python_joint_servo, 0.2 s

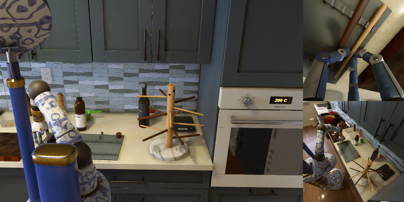R joints -59 40 -25 92 23 51 -66, 442 351 28, 1 5 -100, -2 100 5, 10, tips 0 -17 147, 6 5 148, -12 7 146. Torso joints 575. Base. Camera -969 -372 906, 92 5 -38, 6 -100 1
arm.servo_j([-1.025, 0.706, -0.430, 1.599, 0.405, 0.884, -1.153])
arm.gripper.move(0.010)
arm.move_thumb(0.000, -0.017, 0.147)
arm.move_index(0.006, 0.005, 0.148)
arm.move_middle(-0.012, 0.007, 0.146)
torso.move(0.575)
base.move(0.000, 0.000, 0.000)

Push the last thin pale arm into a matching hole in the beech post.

arm.servo_j([-1.024, 0.706, -0.430, 1.600, 0.405, 0.883, -1.154])
arm.gripper.move(0.000)
arm.move_thumb(0.000, -0.010, 0.144)
arm.move_index(0.000, 0.000, 0.143)
arm.move_middle(-0.004, 0.002, 0.142)
